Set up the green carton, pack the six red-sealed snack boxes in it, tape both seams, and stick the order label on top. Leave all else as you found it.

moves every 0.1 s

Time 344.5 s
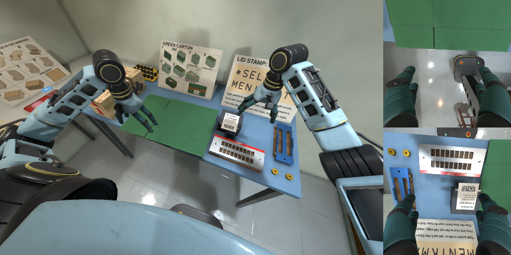C553 R567597342500600500405500531112t519434631i519566631m481566631r481434631e592570274 L448597329500600500595500469112t519566631i519434631m481434631r481566631e392573287 E519553

R501499498 L500499498
R501497498 L500497498
R501490498e499490501 L500490499e501491501
R500481499e499481501 L501481499e501482501
R500472499e499472501 L501472499e501474502
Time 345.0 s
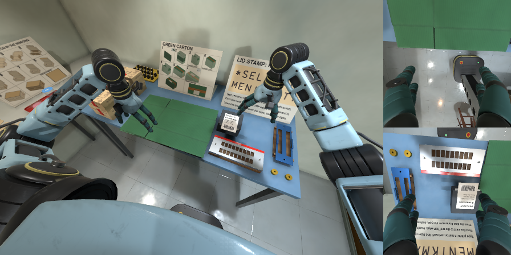C553 R567596342500600500405500531112t519434631i519566631m481566631r481434631e592569274 L448596329500600500595500469112t519566631i519434631m481434631r481566631e392572287 E519553

R500467498e499469502 L501467498e502472503
R501467498e499470501 L500467498e502472503
R501470499e499471501 L500470498e501473502
R501476499e499475500 L500476498e500475500
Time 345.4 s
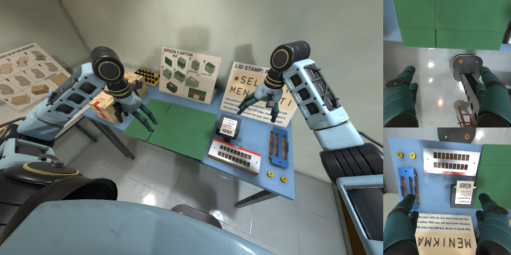C553 R567595342500600500405500531112t519434631i519566631m481566631r481434631e591569275 L448595329500600500595500469112t519566631i519434631m481434631r481566631e392572288 E519553

R500485499e500481499 L500484498e500480498
hold
hold
R501499498
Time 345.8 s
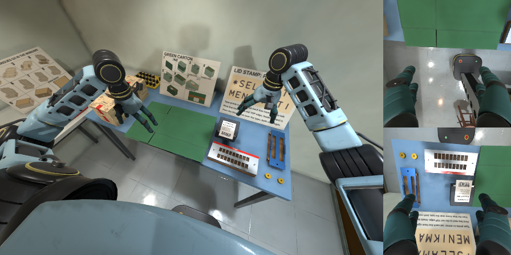C553 R567597342500600500405500531112t519434631i519566631m481566631r481434631e592570274 L448597329500600500595500469112t519566631i519434631m481434631r481566631e392573287 E519553

hold
L501499499
hold
B499501500
B497507499
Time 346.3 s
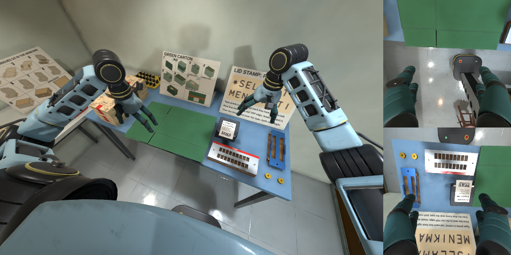C553 R567597342500600500405500531112t519434631i519566631m481566631r481434631e591569274 L448597329500600500595500469112t519566631i519434631m481434631r481566631e392573287 E519553

B494516498
B491526497
B487535496
B484544496
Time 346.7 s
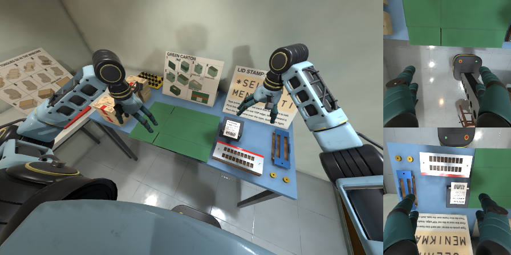C553 R567597341500600500405500531112t519434631i519566631m481566631r481434631e590570274 L448597329500600500595500469112t519566631i519434631m481434631r481566631e390573287 E519553

B482551495
B480556494
B478560493
L499500499 B477563493
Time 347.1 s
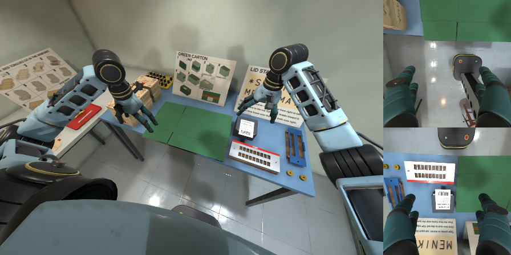C553 R567597341500600500405500531112t519434631i519566631m481566631r481434631e591570274 L448597329500600500595500469112t519566631i519434631m481434631r481566631e392573287 E519553

B477565493
B477564493
B477562493
B479558494
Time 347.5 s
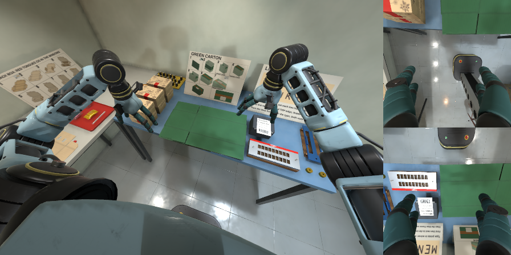C553 R567597342500600500405500531112t519434631i519566631m481566631r481434631e592569274 L448597329500600500595500469112t519566631i519434631m481434631r481566631e393573287 E519553

B481553495
B483546495
B486539496
B489530497
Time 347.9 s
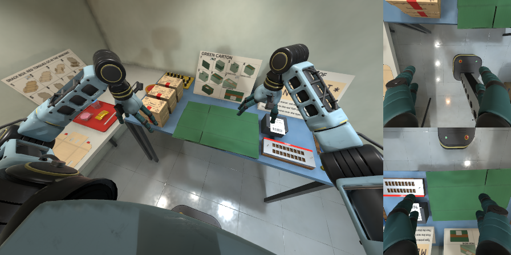C553 R568597342500600500405500531112t519434631i519566631m481566631r481434631e593570274 L449597329500600500595500469112t519566631i519434631m481434631r481566631e393573287 E519553

B492521498
B496511498
hold
hold
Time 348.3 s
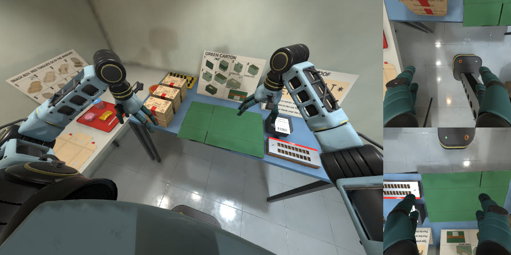C553 R568597342500600500405500531112t519434631i519566631m481566631r481434631e593570274 L449597329500600500595500469112t519566631i519434631m481434631r481566631e393573288 E519553

hold
hold
hold
hold
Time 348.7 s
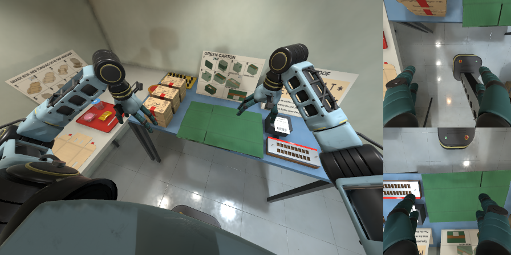C553 R567597342500600500405500531112t519434631i519566631m481566631r481434631e592569274 L448597329500600500595500469112t519566631i519434631m481434631r481566631e392573287 E519553

hold
hold
hold
hold
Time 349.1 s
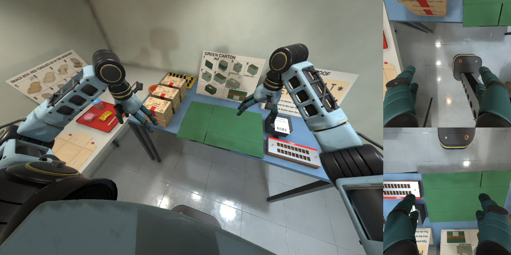C553 R567597342500600500405500531112t519434631i519566631m481566631r481434631e591569274 L448597329500600500595500469112t519566631i519434631m481434631r481566631e392573287 E519553

hold
E497499
E482494
E460487
E446482
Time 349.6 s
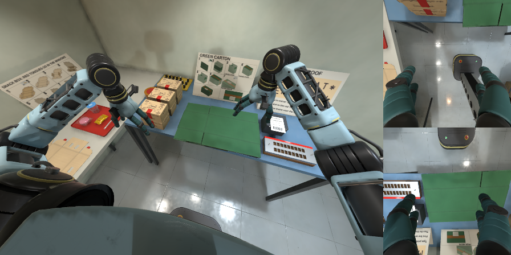C552 R561597345500600500403500525112t519434631i519566631m481566631r481434631e589570279 L442597325500600500597500475112t519566631i519434631m481434631r481566631e389573280 E515552

E451484
hold
hold
hold
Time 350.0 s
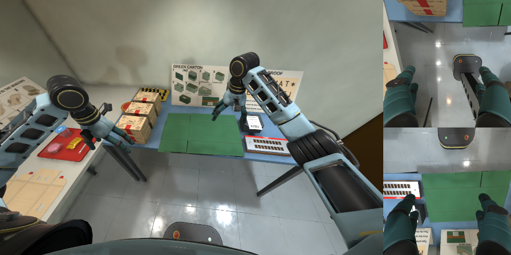C549 R541598352500600500400500509112t519434631i519566631m481566631r481434631e580571292 L428598314500600500600500491112t519566631i519434631m481434631r481566631e382574260 E506549

hold
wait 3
R503501500502501499500
R509508507508504497500
R519520517518507494500e521508490
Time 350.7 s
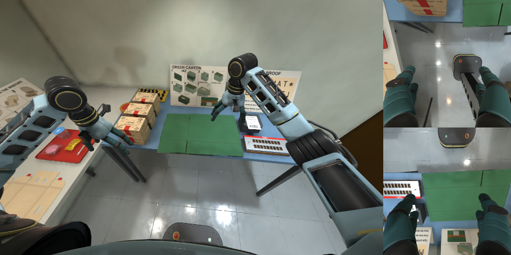C549 R541599353501600502400501510112t519434631i519566631m481566631r481434631e580571292 L427598313500600500600500491112t519566631i519434631m481434631r481566631e382574259 E506549

R529534526531509491500e537512481
R534544527540507491500e550514471
R528551516544501494500e558515461
R514554495541492500500e560513453
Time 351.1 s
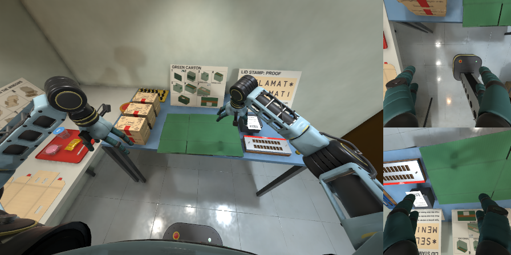C549 R551611363512591539402505520112t519434631i519566631m481566631r481434631e594576285 L427598313500600500600500491112t519566631i519434631m481434631r481566631e382574259 E506549

R497554472534485506500e556509449
R485549454524481511500e548504451
R481538451514482512500e536501459
R485525461506487510500e523499473
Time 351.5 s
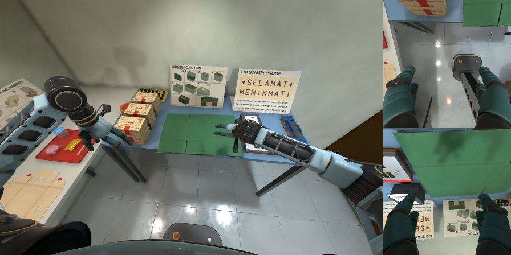C549 R548627354497574567400493502112t519434631i519566631m481566631r481434631e610578270 L427598313500600500600500491112t519566631i519434631m481434631r481566631e382574260 E506549

R491512478502493506500
hold
hold
hold
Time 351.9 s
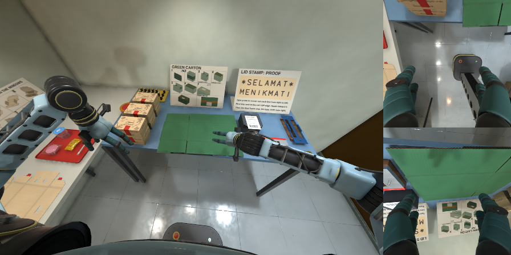C549 R546630348489573568401488496112t519434631i519566631m481566631r481434631e613577266 L427598313500600500600500491112t519566631i519434631m481434631r481566631e382574260 E506549

hold
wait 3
R501499498
hold
hold
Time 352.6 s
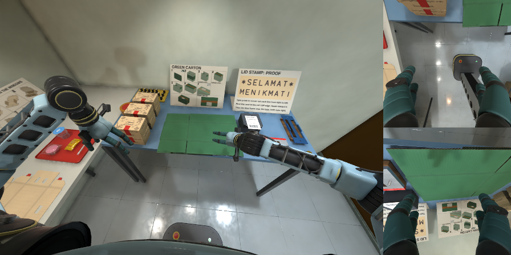C549 R546630348489573568401488496112t519434631i519566631m481566631r481434631e613577266 L427598313500600500600500491112t519566631i519434631m481434631r481566631e382574260 E506549

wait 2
L501500500500501500500
L503503503502506500500
L507508509504513500500
L512514516506522500500
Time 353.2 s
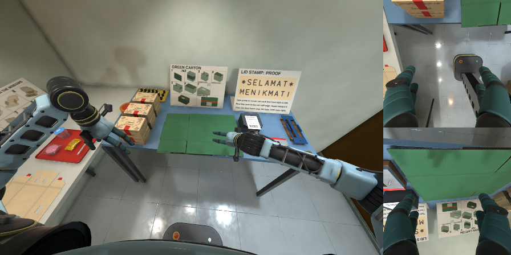C549 R546630348489573568401488496112t519434631i519566631m481566631r481434631e613577266 L428599315500600501599500486112t519566631i519434631m481434631r481566631e382575260 E506549

L518520523508531500500e506506510
L523525530511541502500e508506513
L528528535514550504500e509506514
L533531538517558508500e512508517
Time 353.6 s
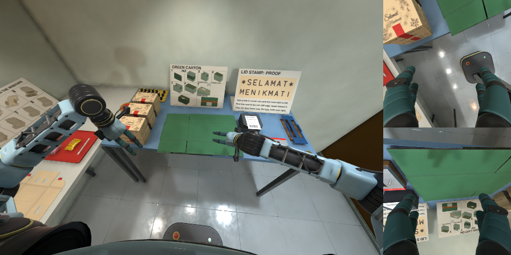C549 R546630348489573568401488496112t519434631i519566631m481566631r481434631e613577266 L434607324501599511585505447112t519566631i519434631m481434631r481566631e385577265 E506549

L538532540519566512500e512508518
L542532540521572516500e514507520
L546530539523576521500e515505521
L548528535524579526500e515504521
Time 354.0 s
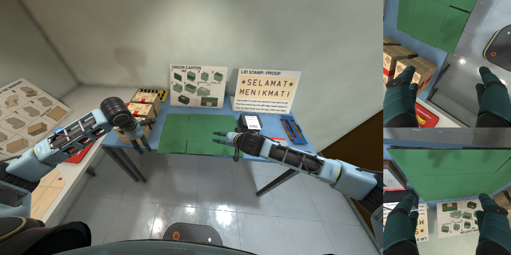C549 R546630348489573568401488496112t519434631i519566631m481566631r481434631e613577266 L447618338501595531522530407112t519566631i519434631m481434631r481566631e390580271 E506549

L550525531525579530500e515502521
L550522525525577533500e515500520
L549518519525573534500e514498519
L546516513524567534500e513497517
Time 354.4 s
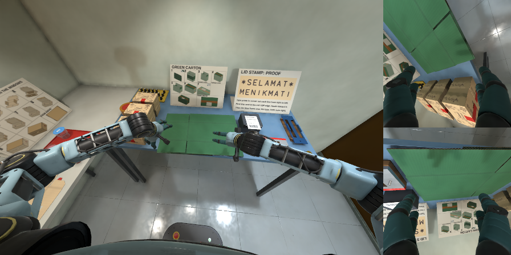C549 R546630348489573568401488496112t519434631i519566631m481566631r481434631e613577266 L463626348506585553434543439112t519566631i519434631m481434631r481566631e395580278 E506549

L540513508522560532500e511497515
L534511504519550528500e510497513
L526508501515540523500e508497510
L519506499511528516500e506497507
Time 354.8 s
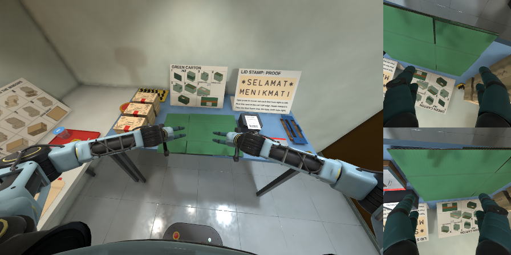C549 R546630348489573568401488496112t519434631i519566631m481566631r481434631e613577266 L475629351515575565402521498112t519566631i519434631m481434631r481566631e398579283 E506549

L510503499506516509500
L505501499503507504500
hold
hold
